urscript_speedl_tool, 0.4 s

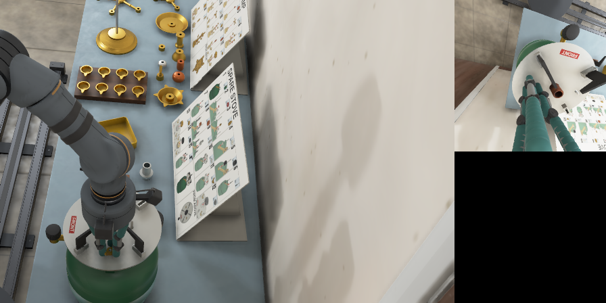R -82 1116 661, 1 100 0, -86 1 51, 16. Camera 1391, 11 76 65, 99 -15 0

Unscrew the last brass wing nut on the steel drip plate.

speedl(in_tool([0.004, -0.003, 0.000, -0.01, 0.00, -2.17]), a=5)
rq_move(237)
